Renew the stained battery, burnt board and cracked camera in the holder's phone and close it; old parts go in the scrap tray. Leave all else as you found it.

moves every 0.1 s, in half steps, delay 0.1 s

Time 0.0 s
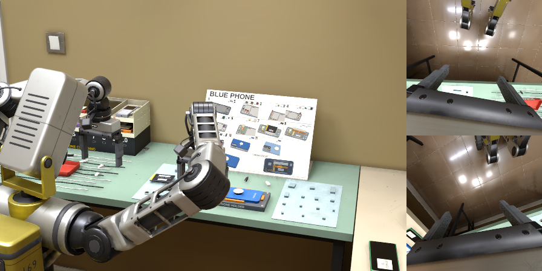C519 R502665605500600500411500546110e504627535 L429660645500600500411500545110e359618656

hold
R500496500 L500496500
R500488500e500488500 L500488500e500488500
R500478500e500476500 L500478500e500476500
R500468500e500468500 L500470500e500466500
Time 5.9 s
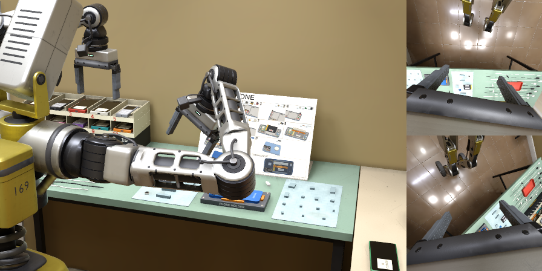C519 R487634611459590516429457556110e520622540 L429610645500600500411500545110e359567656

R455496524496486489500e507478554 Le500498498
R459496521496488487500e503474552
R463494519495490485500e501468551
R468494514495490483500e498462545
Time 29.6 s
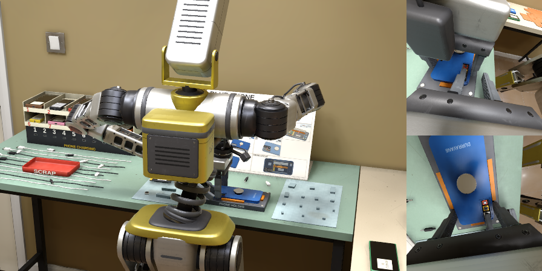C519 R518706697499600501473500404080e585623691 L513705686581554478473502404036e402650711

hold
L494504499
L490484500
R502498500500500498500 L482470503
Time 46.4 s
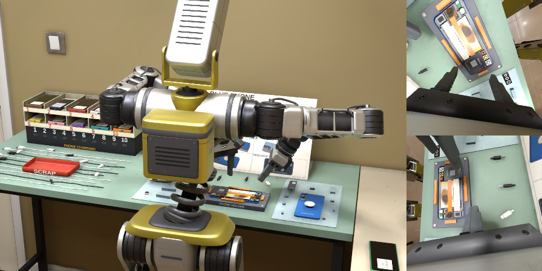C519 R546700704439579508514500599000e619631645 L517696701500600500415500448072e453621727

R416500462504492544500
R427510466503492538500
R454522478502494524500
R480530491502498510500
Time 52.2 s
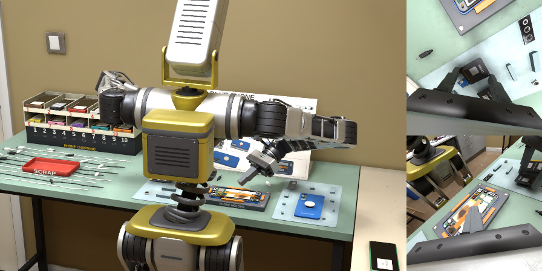C519 R534702698428550452445500584000e606645667 L491710725500600499414500449066e425626727

R502528500 L502508500
R502524502 L502506500
R502518502
R504522499 L500502500500500500510
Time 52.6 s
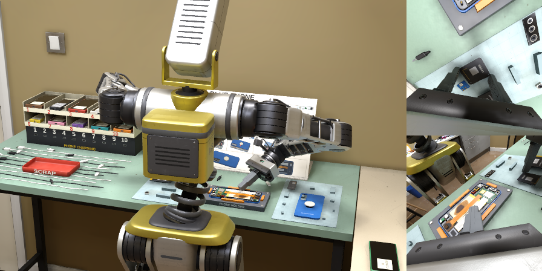C519 R534705699428549451444500583000e604647668 L491711724500600500414500449066e426626727

R504524499501500496500 L500502500500500500507
R506526497
R506528497
hold
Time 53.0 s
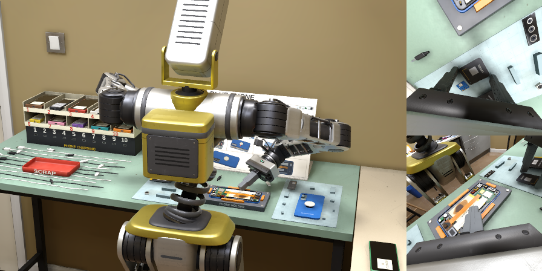C519 R534705699427548451444499583000e603648668 L491711724500600500414500449073e426627727

hold
hold
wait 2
L500492502
R503526493 L502480502500502500500
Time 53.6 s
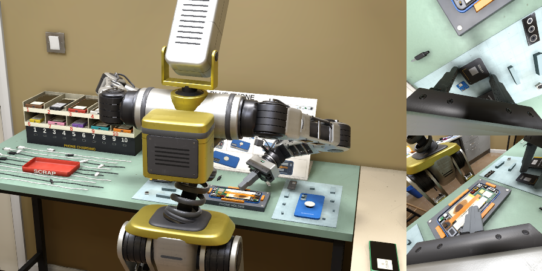C519 R534705699427548451444499583000e603648668 L491711724500600500414500449073e425626727

L506462497504512501500e509470503
L512448488509524505532
L535454466514534508500
L556466446515540507500
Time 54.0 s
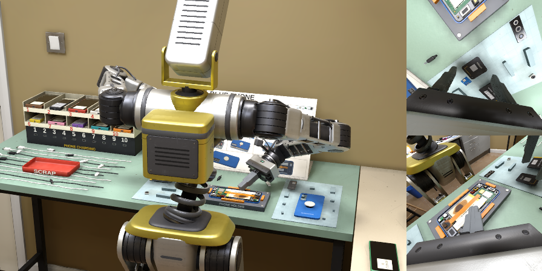C519 R534705699427548451444499583000e603648668 L496700719497600508405500468105e430619728

L566478434517542505500
L569486429517542505500
L571490429517542503500
L572492433518544501500
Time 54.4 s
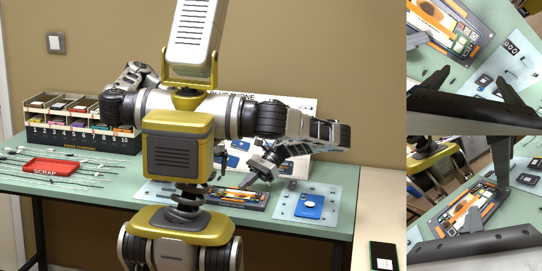C519 R534705699427548451444499583000e603648668 L510697705499598521400500496105e453617727

L578496446518542499500
L580502460516538497500
L574508479510528496500
L562510497506518499500
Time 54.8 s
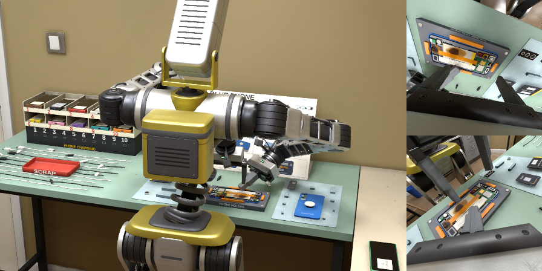C519 R534705699427548451444499583000e603648668 L526697695508595532403500524105e472617721

L550510506
L538510506500502498500
L521506504
hold
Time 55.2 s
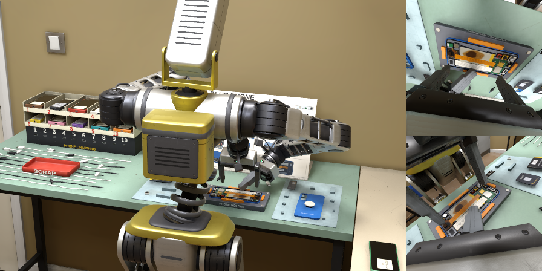C519 R534705699427548451444499583000e603648668 L535699696509594532404500528105e477619718

L500500502500500500500
hold
L500504502
L500514500
L500524500
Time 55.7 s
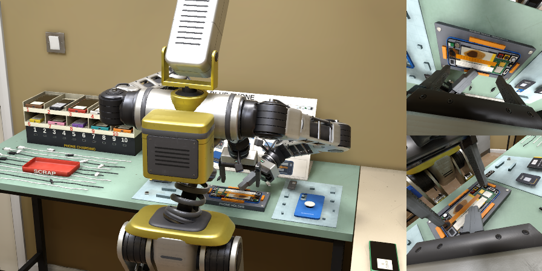C519 R534705699427548451444499583000e603648668 L534700696509594533404500528105e477620718

L500530500500498500500
L500532502
L500524502
L500514502
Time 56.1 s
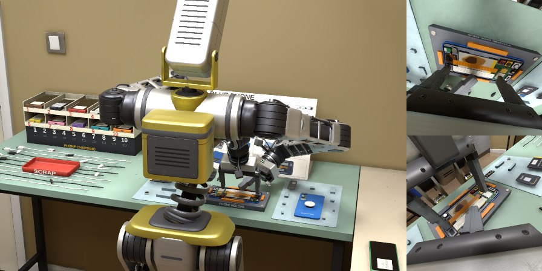C519 R534705699427548451444499583000e603648668 L534706696509594533404500527105e478623718

L500508500
L500506500
hold
L502504502500500500488
